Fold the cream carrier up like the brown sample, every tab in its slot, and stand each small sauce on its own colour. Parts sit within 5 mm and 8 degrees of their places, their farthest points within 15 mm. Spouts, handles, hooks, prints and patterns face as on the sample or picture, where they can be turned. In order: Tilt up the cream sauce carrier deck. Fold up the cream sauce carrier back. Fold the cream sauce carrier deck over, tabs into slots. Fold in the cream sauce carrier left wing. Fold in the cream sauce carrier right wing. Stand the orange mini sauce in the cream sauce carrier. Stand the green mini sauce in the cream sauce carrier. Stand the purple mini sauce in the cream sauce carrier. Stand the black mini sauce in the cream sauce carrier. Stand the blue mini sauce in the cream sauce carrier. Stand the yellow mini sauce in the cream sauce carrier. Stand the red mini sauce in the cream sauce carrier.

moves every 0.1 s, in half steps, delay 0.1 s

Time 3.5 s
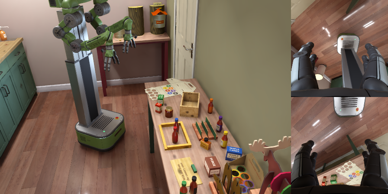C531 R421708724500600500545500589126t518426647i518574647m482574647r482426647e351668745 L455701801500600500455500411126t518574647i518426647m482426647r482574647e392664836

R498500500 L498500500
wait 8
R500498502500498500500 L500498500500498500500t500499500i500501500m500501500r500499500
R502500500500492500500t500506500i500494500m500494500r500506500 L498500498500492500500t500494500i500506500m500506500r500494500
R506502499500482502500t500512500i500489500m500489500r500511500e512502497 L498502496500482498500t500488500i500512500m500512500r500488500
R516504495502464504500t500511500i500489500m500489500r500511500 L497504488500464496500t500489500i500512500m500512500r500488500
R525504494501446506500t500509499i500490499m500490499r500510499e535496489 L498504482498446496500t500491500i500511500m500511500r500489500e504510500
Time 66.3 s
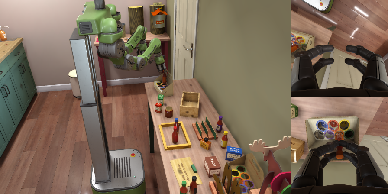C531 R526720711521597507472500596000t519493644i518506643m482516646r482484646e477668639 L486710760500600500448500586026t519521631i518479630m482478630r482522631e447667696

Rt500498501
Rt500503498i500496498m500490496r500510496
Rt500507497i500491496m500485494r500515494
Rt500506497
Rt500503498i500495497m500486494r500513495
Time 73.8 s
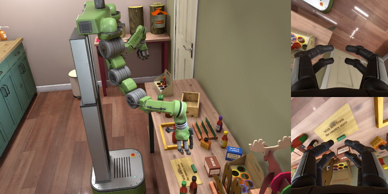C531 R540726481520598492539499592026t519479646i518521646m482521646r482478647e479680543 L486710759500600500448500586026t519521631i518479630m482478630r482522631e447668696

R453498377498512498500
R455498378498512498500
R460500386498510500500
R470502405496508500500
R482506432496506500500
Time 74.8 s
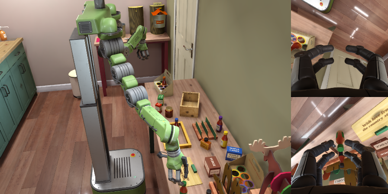C531 R528729444519598490548500587026t519479646i518521646m482521646r482478647e480660518 L486710759500600500448500586026t519521631i518479630m482478630r482522631e447668696

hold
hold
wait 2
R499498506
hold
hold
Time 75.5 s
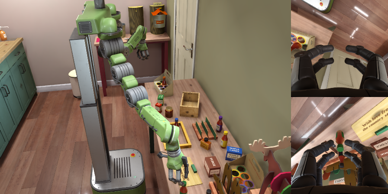C531 R529729444520597489548500587026t519479646i518521646m482521646r482478647e480660519 L486710759500600500448500586026t519521631i518479630m482478630r482522631e447668696

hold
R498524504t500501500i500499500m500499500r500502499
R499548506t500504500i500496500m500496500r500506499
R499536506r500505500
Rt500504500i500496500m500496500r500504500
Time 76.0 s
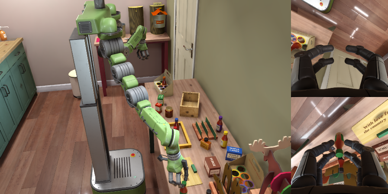C531 R529735445519598490548500587022t519481646i518519646m482519646r482481646e481660518 L486710759500600500448500586026t519521631i518479630m482478630r482522631e447668696

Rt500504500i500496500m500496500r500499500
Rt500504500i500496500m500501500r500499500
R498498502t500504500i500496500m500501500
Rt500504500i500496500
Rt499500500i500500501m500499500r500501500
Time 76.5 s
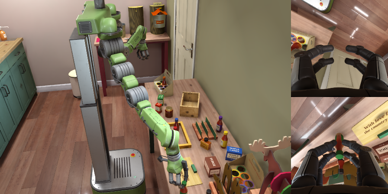C531 R529736445520597489548500587010t519487646i518513646m482518647r482481647e481660518 L486710759500600500448500586026t519521631i518479630m482478630r482522631e447668696

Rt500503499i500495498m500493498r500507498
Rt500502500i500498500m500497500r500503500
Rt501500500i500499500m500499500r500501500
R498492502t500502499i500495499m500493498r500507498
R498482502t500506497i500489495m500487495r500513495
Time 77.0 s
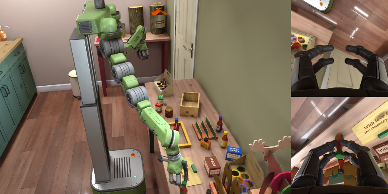C531 R529736445519598489549500587004t519489646i518510646m482517647r482482647e481660518 L486710759500600500448500586026t519521631i518479630m482478630r482522631e447668696

R498464502t500508496i500487494m500485494r500515494
R498438502
R496410502t500499500i500501500m500494498r500506498
R496386502t500498501i500503501m500496499r500504499
R498380504
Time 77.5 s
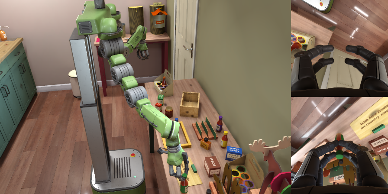C531 R529720444520597489548500587000t519492644i518505644m482516646r482483646e480661519 L486710759500600500448500586026t519521631i518479630m482478630r482522631e447668696

R501392510t500501500i500499500m500494498r500506498
R508420527t500505498i500494497m500488495r500512495
R520450552t500507497i500491496m500485494r500515494
R531476581
R539488606t500499500i500500501m500494498r500506498
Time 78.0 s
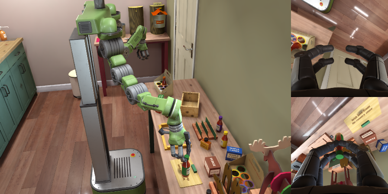C531 R532699452520597489549500587000t519493644i518505644m482516646r482483646e481658522 L486710759500600500448500586026t519521631i518479630m482478630r482522631e447668696

R545492622t500498501i500502501m500496499r500504499
R547494629t500498501i500502501
R547494629t500501500i500500499m500494498r500506498
R547494629t500505498i500494497m500488496r500512496
R547494627t500507497i500491496m500485494r500515494
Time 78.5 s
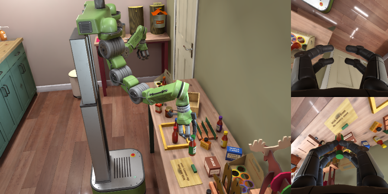C531 R546697488520597488549501587000t519492645i518506644m482517646r482483646e484670544 L486710759500600500448500586026t519521631i518479630m482478630r482522631e447668696

R547496629
R543496630t500499500i500500501m500494498r500506498
R535494632502496500500t500498501i500503501m500497499r500504499
R526492633502494500500i500502501
R516494634502492500500t500501500i500500499m500494498r500506498
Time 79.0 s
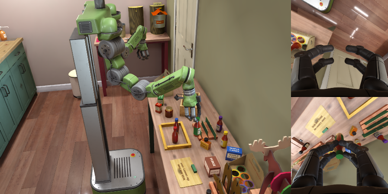C531 R557696523520597489547500588000t519491645i518507645m482517646r482483646e486674560 L486710759500600500448500586026t519521631i518479630m482478630r482522631e447668696

R506494633502490500500t500505498i500493497m500488496r500512496
R496494632502486502500t500506497i500491496m500485494r500515494
R486494633502484502500
R478496633502484502500t500499500i500501500m500494498r500506498
R475496630502482502500t500498501i500503501m500496499r500503499
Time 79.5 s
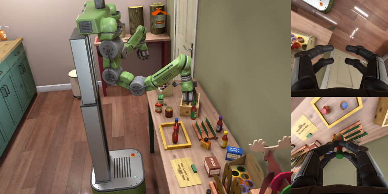C531 R556695559520598492536501593000t519492645i518505644m482516646r482483646e480675575 L486710759500600500448500586026t519521631i518479630m482478630r482522631e447668696

R473494630502482502500
R470494632502482502500t500501500i500499500m500494498r500506498
R471496630502480502500t500505498i500493498m500488496r500512496
R471496630502480502500t500507497i500490496m500485494r500515494
R471496630502482502500i500492496
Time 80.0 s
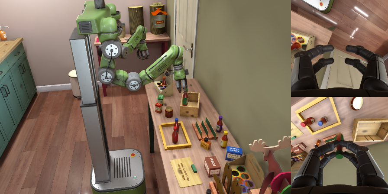C531 R550694591520598495521501598000t519492645i518505644m482516646r482483646e473674584 L486710759500600500448500586026t519521631i518479630m482478630r482522631e447668696

R471496630502482500500t500499500i500501500m500494498r500506498
R471496630502480500500t500498501i500503501m500497499r500504499
R471494630502480500500
R471494630502482502500t500501500i500499500m500494498r500506498
R471494630502482502500t500505497i500493497m500488495r500512495
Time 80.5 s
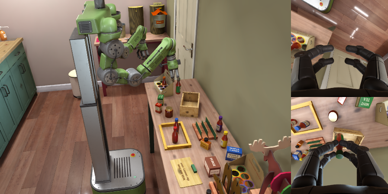C531 R542692626520598498504501600000t519491646i518507645m482517647r482483646e472671594 L486710759500600500448500586026t519521631i518479630m482478630r482522631e447668696

R470494632504482500500t500507496i500491495m500485494r500515494
R471494630504480498500i500492496
R471494630502480500500t500499500i500501500m500494498r500506498
R473494630502482500500t500498501i500503501m500496499r500503499
R473492630502482498500t500498501
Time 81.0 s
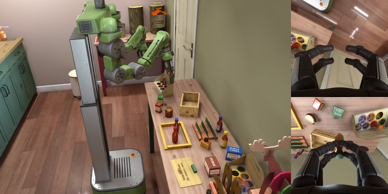C531 R535691662519598501488501599000t519492644i518506644m482517646r482483646e476668611 L486710760500600500448500586026t519521631i518479630m482478630r482522631e447668696

R471492630502480498500t500501500i500499500m500494498r500506498
R471492630504480498500t500505498i500493498m500488496r500512496
R471492630504482498500t500507497i500491496m500485494r500515494
R471492628502482498500i500492496
R473492622502482498500t500499500i500501500m500494498r500506498
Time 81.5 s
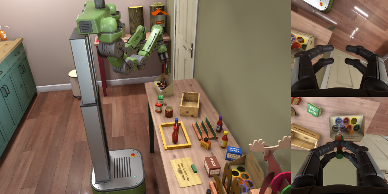C531 R528690698519598505472501596000t519493644i518505644m482516646r482483646e479663633 L486710760500600500448500586026t519521631i518479630m482478630r482522631e447668696

R474496608504482498500t500498501i500503501m500497499r500504499
R481510583504484498500r500504499
R487536551504486498500t500501500i500499500m500494498r500506498
R494566524504486498500t500505498i500493498m500488496r500512496
R497594506504486498500t500506497i500490496m500485494r500515494
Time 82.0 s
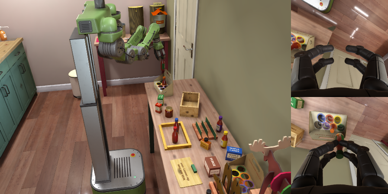C531 R523696721519598508458501591000t519492645i518507644m482517646r482483646e479653648 L486710760500600500448500586026t519521631i518479630m482478630r482522631e447668696

R500600498502486498500
R500588496502488498500t500499500i500501500m500494498r500506498
R500564498502490498500t500498501i500503501m500496499r500503499
R500542498
R498522496t500501500i500499500m500494498r500506498
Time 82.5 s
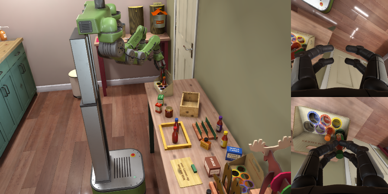C531 R523719722519598510449501586000t519491645i518507645m482517646r482483646e478661645 L486710760500600500448500586026t519521631i518479630m482478630r482522631e447668696

R498508496t500505498i500494497m500488496r500512496
R498502496t500507496i500491495m500485494r500515494
Rt500506497i500492496
Rt500499500i500500501m500494498r500506498
Rt500498501i500503501m500497499r500504499
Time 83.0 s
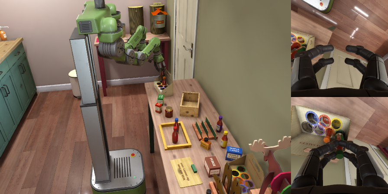C531 R523720722519598511449501586000t519493644i518505643m482516646r482483646e477662645 L486710759500600500448500586026t519521631i518479630m482478630r482522631e447668696

R498498498t500498501i500502501r500504499
Rt500501500i500499500m500494498r500506498
Rt500505498i500493497m500488496r500512496
Rt500507497i500491495m500485494r500515494
Ri500492496
Rt500499500i500501500m500495498r500505498
Rt500498501i500503501m500496499r500503499
Rm500496499r500504499
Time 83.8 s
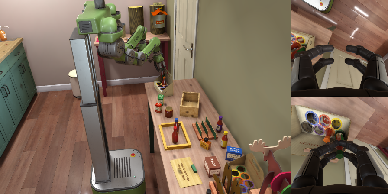C531 R524720722519598511449500586000t519491645i518506644m482517646r482483646e478662645 L486710760500600500448500586026t519521631i518479630m482478630r482522631e447668696

Ri500500501m500495498r500505498
R496500496t500504498i500494498m500489496r500511496
R495500493t500507497i500490496m500485495r500515495
R495502493m500486495
R496504496t500501500i500499500m500493498r500507498
R496512496t500498501i500503501m500496499r500504499
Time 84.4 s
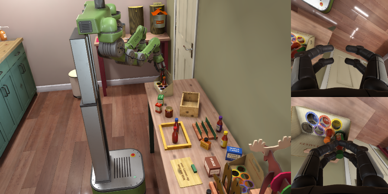C531 R523721721519598511449500586000t519493645i518505644m482516646r482483646e477662644 L486710760500600500448500586026t519521631i518479630m482478630r482522631e447668696

R496522498
R496538498i500501500m500495498r500505498
R498544498t500504498i500494497m500489496r500511496
R498546496t500507497i500490495m500485494r500515494
R500534498t500506497
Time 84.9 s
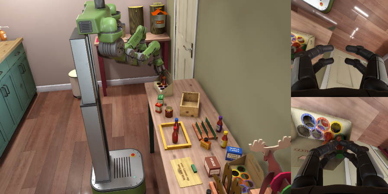C531 R523729721519598511449501586000t519492645i518506644m482517647r482483646e477663645 L486710760500600500448500586026t519521631i518479630m482478630r482522631e447668696

R500520498t500500499i500499500m500493498r500507498
R498508498t500498501i500503502m500496499r500504499
Ri500503501
Ri500501500m500495498r500505498
Rt500504498i500494497m500489496r500511496
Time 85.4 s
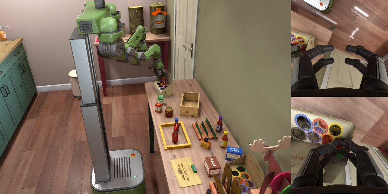C531 R523735721519598511449501586000t519491646i518507645m482517647r482483647e478662645 L486710760500600500448500586026t519521631i518479630m482478630r482522631e447668696

Rt500507497i500490496m500485494r500515494
Rt500506497
R498498496t500501500i500499500m500493498r500507498
R499498492t500498501i500503501m500496499r500503499
hold
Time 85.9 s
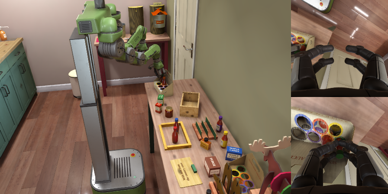C531 R523735721519598511449501586000t519492645i518505644m482516646r482484646e478662645 L486710760500600500448500586026t519521631i518479630m482478630r482522631e447668696

Rt500499500m500496498
R496498496t500504498i500495498m500490496r500510496
Rt500507496i500490495m500485494r500515494
Rt500506497i500491496
Rt500501499i500498499m500492497r500508497
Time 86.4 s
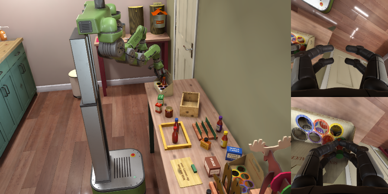C531 R523735721519598511449500586000t519492644i518505644m482516646r482483646e477663645 L486710760500600500448500586026t519521631i518479630m482478630r482522631e447668696

Rt500498501i500503501m500497499r500504499
hold
Ri500502501
Rt500503499i500496499m500490497r500509497
Rt500502499m500491497
Rt500497500i500503500m500496498r500504498
Rt500489502i500512502m500502500r500498500
Rt500487502i500516502m500505500r500495500
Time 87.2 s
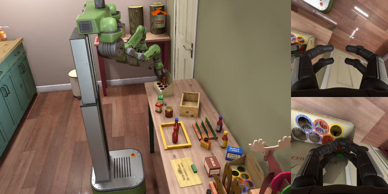C531 R523735721519598511449501586000t519491645i518506644m482517646r482483646e477663645 L486710760500600500448500586026t519521631i518479630m482478630r482522631e447668696

R498496496
R498492496r500495500
R498482496t500499500r500497501
R498464498
R495456486r500501500
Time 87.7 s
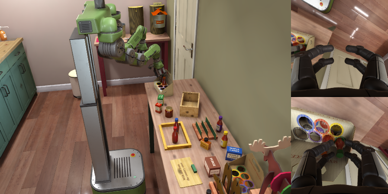C531 R523732720519598511449500586027t519478647i518522646m482521646r482477647e477664644 L486710760500600500448500586026t519521631i518479630m482478630r482522631e447668696

R491462463500502500500
R488478429500506500500
R485490396500510502500
R491498373500512502500
R508500364500512502500
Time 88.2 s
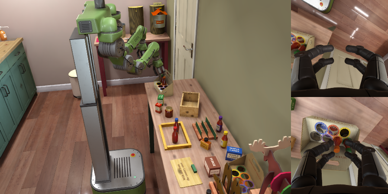C531 R521725707519597511452500588027t519478647i518522646m482522646r482478646e473677632 L486710760500600500448500586026t519521631i518479630m482478630r482522631e447668696

R526502366498512502500
R541502371496512504500
R557502377496512504500
R569502380498512502500
R575502382498512502500
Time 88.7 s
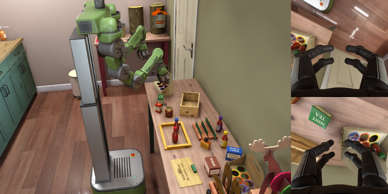C531 R529725672518598509462499592027t519478647i518522646m482522646r482478646e471688610 L486710759500600500448500586026t519521631i518479630m482478630r482522631e447668696

R577502382498512502500
R576500384498512500500
R578500386498512500500
R578500386498512500500
R578500386498512502500
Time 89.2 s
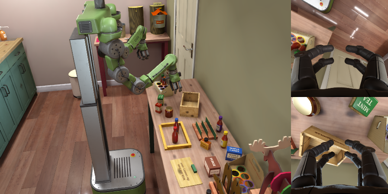C531 R550726641518598507472498596027t519478647i518522646m482522646r482478646e476689599 L486710759500600500448500586026t519521631i518479630m482478630r482522631e447668696

R576502386498512502500
R578500386498512500500
R578500386498512500500
R576498386498512500500
R576498386498512500500
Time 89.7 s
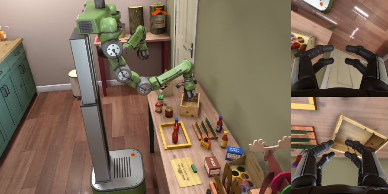C531 R571726611516599504482499598027t519478647i518522646m482522646r482478646e489685591 L486710760500600500448500586026t519521631i518479630m482478630r482522631e447668696

R578498386498512500500
R576500388498512500500
R576500388498512498500
R573502398498510498500
R564504415500508498500
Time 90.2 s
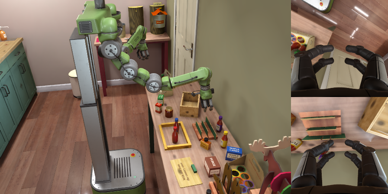C531 R594727578515599502494499600027t519478647i518522646m482522646r482478646e509671578 L486710759500600500448500586026t519521631i518479630m482478630r482522631e447668696

R549506440500506498500
R531508465498504498500
R515506485
R506502497
R502500500
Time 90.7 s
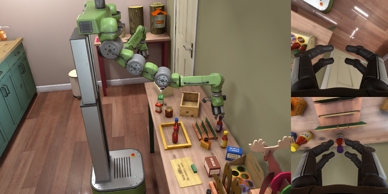C531 R604729566515599501498499600027t519478647i518522646m482522646r482478646e517661574 L486710759500600500448500586026t519521631i518479630m482478630r482522631e447668696

hold
hold
hold
hold
R496498502
hold
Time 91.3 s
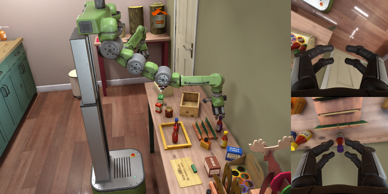C531 R605729566516599500498500600027t519478647i518522646m482522646r482478646e518661574 L486710759500600500448500586026t519521631i518479630m482478630r482522631e447668696

R496500502
hold
hold
hold
R496520500t500505500i500496500m500496500r500505500
R494538501
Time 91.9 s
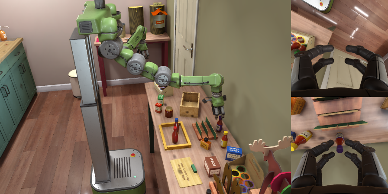C531 R605730566516599500498500600027t519478647i518522646m482522646r482478646e518661574 L486710759500600500448500586026t519521631i518479630m482478630r482522631e447668696

R494530501t500505500i500496500m500496500
Rt500505500i500496500m500496500r500505500
R496500500t500505500i500496500m500501500r500499500
Rt500505500i500496500m500501500r500499500
Ri500496500
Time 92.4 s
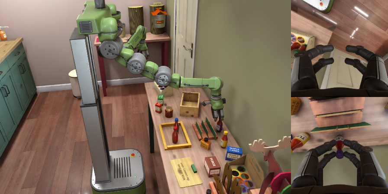C531 R604735566516599500498500600014t519486647i518516646m482518647r482483647e518661574 L486710759500600500448500586026t519521631i518479630m482478630r482522631e447668696

Rt500502500i500496500
Rt500502499i500498499m500497499r500503499
Rt500505498i500494498m500492498r500509498
Rt499500500i500498500m500496500r500505500
Rt500501500i500498500m500497499r500503499
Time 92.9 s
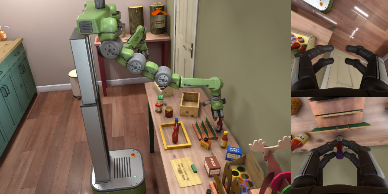C531 R604736566516599500498500600003t519491646i518511645m482518646r482483646e518661574 L486710759500600500448500586026t519521631i518479630m482478630r482522631e447668696

R496494500t500503499i500495498m500492497r500508497
R496484500t500508496i500489495m500486494r500514494
R498466500t500508496i500489495m500486494r500514494
R498442500t500505498i500493497m500488496r500512495
R498418500500498500500t500499501i500502501m500497499r500503499
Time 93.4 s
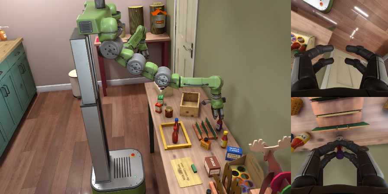C531 R604732567516599500498500600000t518494645i518506644m482517646r482484646e517662574 L486710759500600500448500586026t519521631i518479630m482478630r482522631e447668696

R496400500500496500500t500498501
R492398503500496500500t500499500
R482418517500496502500t500503498i500496498m500492497r500508497
R467446537500496502500t500507497i500491496m500486495r500513495
R448472564500496502500t500507497i500490496m500486495r500514495
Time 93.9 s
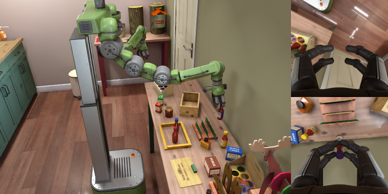C531 R603709568516599501495500600000t518493645i518508645m482518646r482484646e516661575 L486710759500600500448500586026t519521631i518479630m482478630r482522631e447668696

R430490586500496502500t500501500i500498499m500494498r500507498
R421494599500496502500t500499500i500502500m500497499r500503499
R417494603502494502500t500498500
R414496605502494502500t500499500
R414496605500494502500t500503499i500496499m500492498r500508497
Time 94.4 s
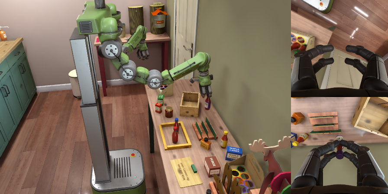C531 R583705593516599502491500600000t518493645i518508644m482517646r482483646e500674587 L486710759500600500448500586026t519521631i518479630m482478630r482522631e447668696

R414496605500494502500t500507497i500490496m500487495r500514494
R415496603t500507497i500490496m500486495r500514494
R415496603502496502500t500501500i500498500m500494498r500507498
R414496605500494502500t500499501i500502501m500497499r500503499
R414496605500494502500
